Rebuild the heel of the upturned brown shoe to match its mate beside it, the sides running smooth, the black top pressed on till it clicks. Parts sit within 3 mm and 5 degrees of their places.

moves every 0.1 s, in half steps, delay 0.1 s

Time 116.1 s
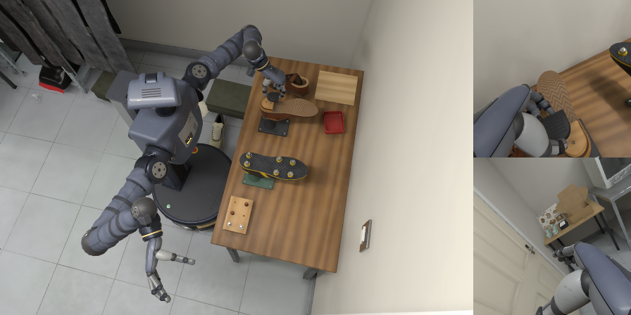C565 R442764281580530448444506417096t515488623i521606624m504606625r487607622l472604602e361804317 L518828469494596474403500525030t515486624i515427625m506456567r490459560l478459555e495831552

L479512491
L486512496
L494510500
L497510500
L500510500
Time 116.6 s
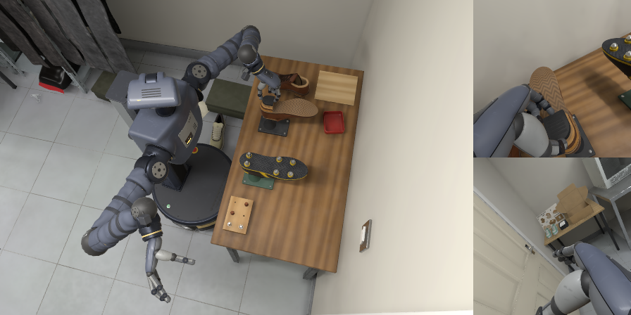C565 R442764281580530448444506417096t515488623i521606624m504606625r487607622l472604602e361804317 L514831467493597475403499525030t515486624i515427625m506456567r490459560l478459555e495831552

L502510499
L500508500
L500506500
L500504500
L500504500
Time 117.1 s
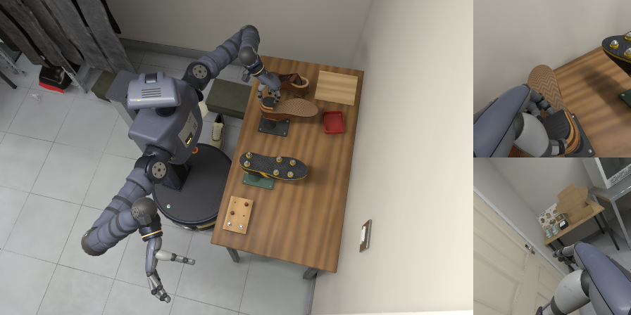C565 R442764281580530448444506417096t515488623i521606624m504606625r487607622l472604602e361804317 L514833467493597475403499525030t515486624i515427625m506456567r490459560l478459555e494832553

hold
hold
hold
Lt500497500i501503500
Lt500501500i500501500
Lt500501500i500498500
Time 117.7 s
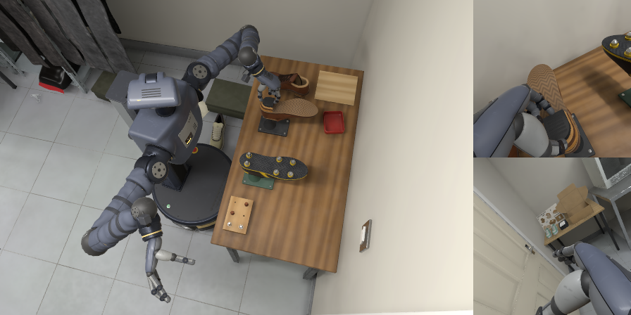C565 R442764281580530448444506417096t515488623i521606624m504606625r487607622l472604602e361804317 L514834467493597475403499525030t515487625i515427625m506456567r490459560l478459555e494832553

Lt500503500i500497500
Lt500504500i500496500
Lt500507500i500490500m500500502r500500502l500501501
Lt500504500i500490500m500501504r500501503l500500502
Lt500501500m500501505r500502503l500500502
Lt500499500m500500504r500501503
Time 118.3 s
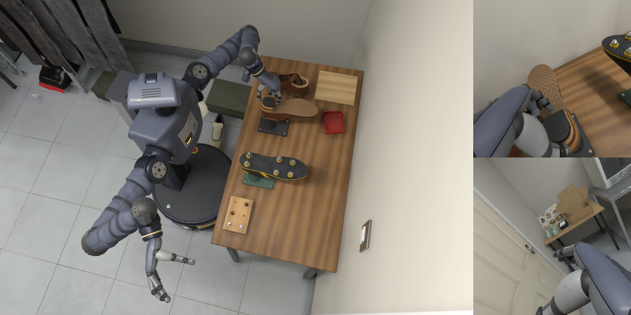C565 R442764281580530448444506417096t515488623i521606624m504606625r487607622l472604602e361804317 L514834467493597475403499525042t515494625i515417625m506456569r490459562l478460556e494832553

Lm500500503l500500502
L498494501m500500502r500500502
L498480501l501500501
L509476498l501501501
L528486492
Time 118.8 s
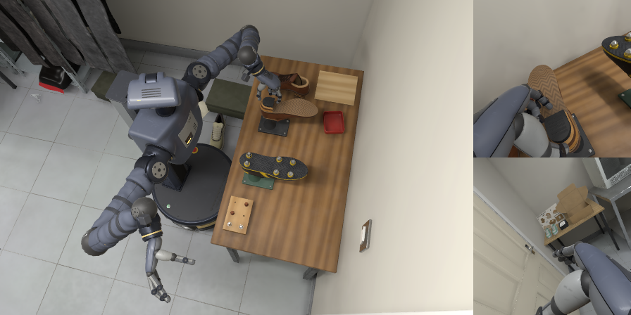C565 R442764281580530448444506417096t515488623i521606624m504606625r487607622l472604602e361804317 L514832467493597475403499525042t515493625i515414625m506457574r490460565l478459558e495831553

L538498489
L539504490
L530508492l500501501
L513510497
L502512499
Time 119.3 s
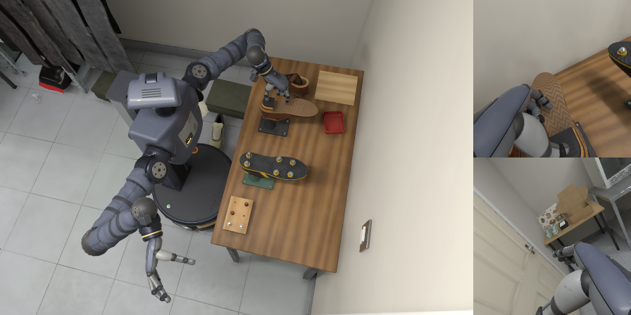C565 R442764281580530448444506417096t515488623i521606624m504606625r487607622l472604602e361804317 L522831465493597475403499525042t515493625i515414625m506457574r490460566l478461559e499833548

L498512501l501500500
L498512501t500499500
L500514500
L500514497
hold
